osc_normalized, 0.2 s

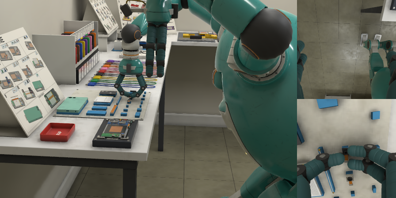R 461 -295 775, -1 -1 -100, -100 8 1, 3, tips 0 -11 130, 12 10 131, -12 9 131. L 321 382 1038, 0 0 -100, 0 -100 0, 126, tips 0 75 145, 12 -74 147, -12 -74 147. Base. Camera 250 1468 1251, 8 -96 -26, -100 -9 2

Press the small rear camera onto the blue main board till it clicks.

[0.000, 0.000, 0.000, 0.000, 0.000, 0.000, 0.97, 0.000, -0.014, -0.005, 0.000, 0.013, -0.005, 0.000, 0.013, -0.006, 0.000, 0.000, 0.000, 0.000, 0.000, 0.000, -1.00, 0.000, 0.000, 0.000, 0.000, 0.000, 0.000, 0.000, 0.000, 0.000, 0.000, 0.000, 0.000]
